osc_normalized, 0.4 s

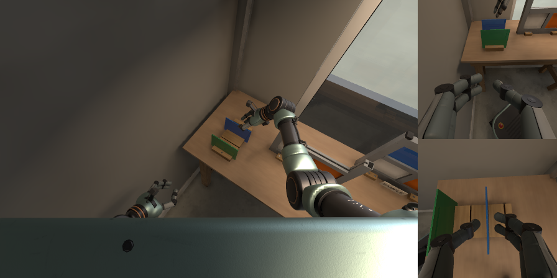R 613 -161 946, 30 43 -85, 81 -58 0, 24, tips 0 -21 145, 12 20 147, -12 20 147. L 297 142 975, 64 -45 -62, -62 -78 -7, 18, tips 0 18 145, 12 -17 146, -12 -17 146. Base. Head 0 61. Camera 117 0 1684, 49 0 -87, 0 -100 0

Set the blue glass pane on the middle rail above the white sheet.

[0.048, 0.061, -0.198, 0.002, -0.010, -0.014, 0.79, 0.000, 0.032, -0.004, 0.000, -0.031, -0.003, 0.000, -0.030, 0.000, 0.000, 0.000, 0.000, 0.000, 0.000, 0.000, 0.72, 0.000, 0.000, 0.000, 0.000, 0.000, 0.000, 0.000, 0.000, 0.000, 0.000, 0.000, 0.000, 0.000, 0.000]
